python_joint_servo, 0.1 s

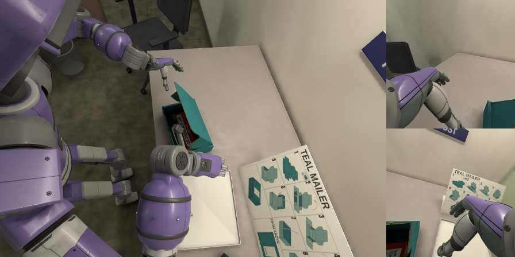R joints 74 61 -52 135 41 -93 93, 462 -203 208, 11 21 -97, 89 -46 1, 80, tips 15 -1 124, 21 94 125, 4 94 125, -13 95 122. L joints 56 62 -54 131 18 -77 116, 482 217 131, 34 -35 -88, -74 -68 -2, 96, tips 16 17 121, 21 -110 122, 4 -110 123, -12 -111 119. Torso joints 456. Base. Camera 318 -316 810, 22 36 -91, 94 -34 9
right.servo_j([1.298, 1.061, -0.913, 2.354, 0.710, -1.625, 1.620])
right.gripper.move(0.080)
right.move_thumb(0.015, -0.001, 0.124)
right.move_index(0.021, 0.094, 0.125)
right.move_middle(0.004, 0.094, 0.125)
right.move_ring(-0.013, 0.095, 0.122)
left.servo_j([0.985, 1.090, -0.936, 2.282, 0.308, -1.352, 2.019])
left.gripper.move(0.096)
left.move_thumb(0.016, 0.017, 0.121)
left.move_index(0.021, -0.110, 0.122)
left.move_middle(0.004, -0.110, 0.123)
left.move_ring(-0.012, -0.111, 0.119)
torso.move(0.456)
base.move(0.000, 0.000, 0.000)

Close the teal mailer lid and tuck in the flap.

right.servo_j([1.436, 1.024, -0.895, 2.353, 0.885, -1.719, 1.459])
right.move_thumb(0.015, 0.000, 0.124)
right.move_ring(-0.012, 0.095, 0.122)
left.servo_j([1.027, 1.110, -0.937, 2.221, 0.424, -1.240, 1.867])
left.move_thumb(0.015, 0.016, 0.121)
left.move_ring(-0.012, -0.110, 0.120)
